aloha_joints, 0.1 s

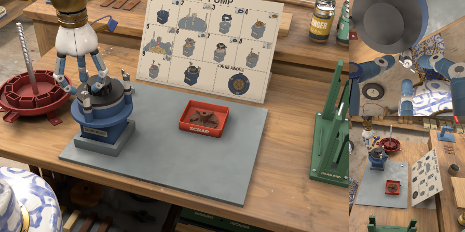R joints 10 4 6 120 0 55 147, 408 -28 1028, 1 0 -100, -87 -49 -1, 39, tips 0 -28 147, 23 14 147, -24 14 147. Torso joints 538. Base. Camera -247 -452 1530, 75 24 -62, 31 -95 1
[0.181, 0.067, 0.104, 2.103, -0.007, 0.965, 2.559, 0.27, 0.000, -0.028, 0.147, 0.023, 0.014, 0.147, -0.024, 0.014, 0.147, 0.538, 0.000, 0.000, 0.000]

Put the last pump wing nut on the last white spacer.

[0.180, 0.094, 0.111, 2.004, -0.010, 1.038, 2.435, 0.27, 0.000, -0.027, 0.147, 0.024, 0.014, 0.147, -0.024, 0.013, 0.146, 0.537, 0.000, 0.000, 0.000]
